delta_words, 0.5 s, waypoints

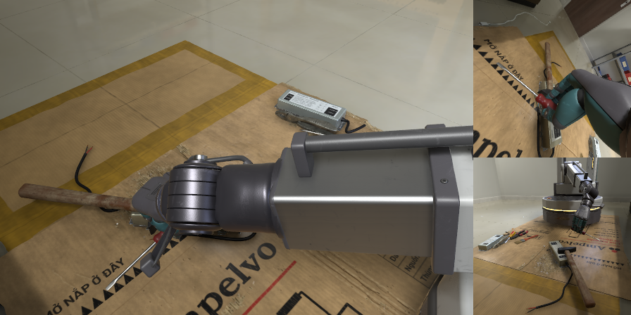R -117 513 381, 11 97 22, -78 -5 63, 15, tips 15 28 122, 22 59 122, 4 59 123, -12 57 119, -28 54 107. Camera 655, 0 68 73, 100 0 0

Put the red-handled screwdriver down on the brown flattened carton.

R left 40 up 27 away 13 tipaway 15 ccw 28 tipright 4 close 15t501543476i497473488m501485493r501492497l500500500
